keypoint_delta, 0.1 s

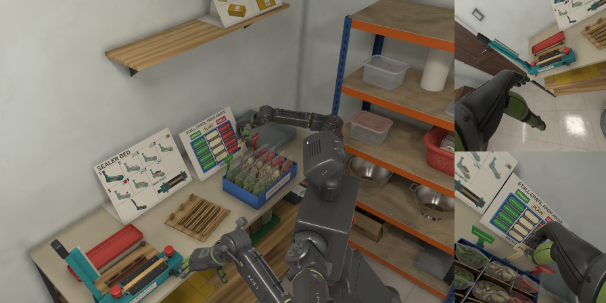R 33 1139 1618, -9 99 8, -76 -12 64, 0, tips 15 41 124, 25 52 125, 5 53 125, -9 38 58, -21 39 53. L -99 1016 749, 0 100 0, 93 0 -37, 96, tips 15 12 123, 21 -106 124, 4 -106 125, -13 -107 122, -28 -104 102. Base. Camera 1361, -2 60 80, 100 4 0

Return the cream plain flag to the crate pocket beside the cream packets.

R499502501t505536479i494481491m500483489r500500500l500500500 L500500500 B500500500
